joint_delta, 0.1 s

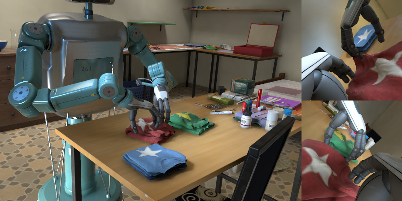R joints 58 25 -51 97 69 -61 -24, 529 -5 53, 6 21 -98, 29 93 22, 61, tips 15 9 125, 21 85 125, 4 85 125. L joints 35 35 -40 129 22 -73 30, 490 110 52, 19 -10 -98, -87 44 -21, 64, tips 15 -7 124, 22 -87 125, 4 -87 125. Torso joints 199. Base. Camera 1267 -648 440, -71 64 -28, 66 75 4

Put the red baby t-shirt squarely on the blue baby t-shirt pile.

R490498497490498511487501t500500500i500500500m500500500 L490500496490494512498503t500501500i500500500m500498500 B500500500
